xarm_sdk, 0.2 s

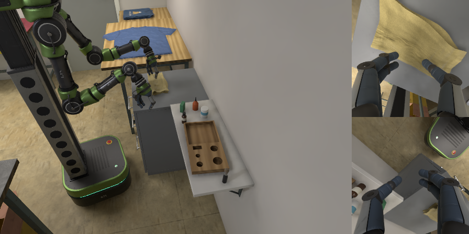R 415 -295 99, 0 1 -100, -62 79 0, 35, tips 0 -27 145, 12 25 147, -12 25 147. L 593 114 34, 0 1 -100, 26 -97 -1, 48, tips 0 33 146, 12 -32 147, -12 -32 147. Base. Camera 189 -1283 904, 28 69 -67, 92 -40 -2
right.set_servo_cartesian([415.0, -295.0, 98.6, 179.7, 0.2, -141.8])
right.set_gripper_position(235)
right.move_thumb(0.0, -26.6, 145.3)
right.move_index(11.5, 25.3, 146.5)
right.move_middle(-11.5, 25.5, 146.9)
left.set_servo_cartesian([593.2, 114.2, 34.4, -179.7, -0.3, 15.2])
left.set_gripper_position(326)
left.move_thumb(0.0, 33.3, 145.6)
left.move_index(11.5, -32.3, 146.5)
left.move_middle(-11.5, -32.1, 146.6)
base.move(0.0, 0.0, 0.0)

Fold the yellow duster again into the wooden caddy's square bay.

right.set_servo_cartesian([391.1, -356.4, 113.9, 180.0, -0.2, -149.8])
right.set_gripper_position(237)
right.move_thumb(0.0, -26.9, 145.1)
right.move_index(11.5, 25.0, 146.5)
right.move_middle(-11.5, 25.6, 147.0)
left.set_servo_cartesian([602.2, 93.6, 35.6, -180.1, 0.0, 3.2])
left.move_thumb(0.0, 33.1, 145.5)
left.move_index(11.5, -32.4, 146.4)
left.move_middle(-11.5, -32.0, 146.7)
base.move(-0.1, 0.1, 0.0)
